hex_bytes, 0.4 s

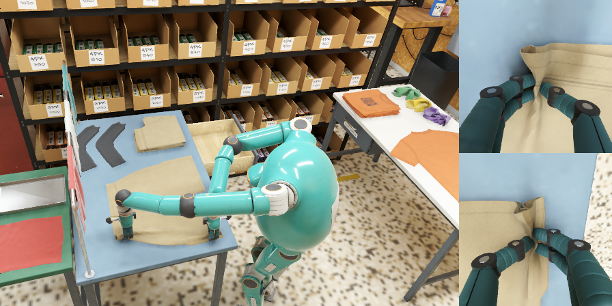R 62 1462 1113, 0 100 0, 33 0 -94, 0, tips 0 -10 143, 12 4 146, -12 6 145. L -313 1460 1093, 0 100 -1, -32 1 95, 3, tips 0 14 145, 12 -6 147, -12 -8 147. Base. Camera 2279, 6 65 76, 100 -10 0

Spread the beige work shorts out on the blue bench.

8027E778C800800800FFF80081E7EA8007E67EF8007E77F080380C7C1800800800FFF8007397A18008A47AE80088E7AB800800800
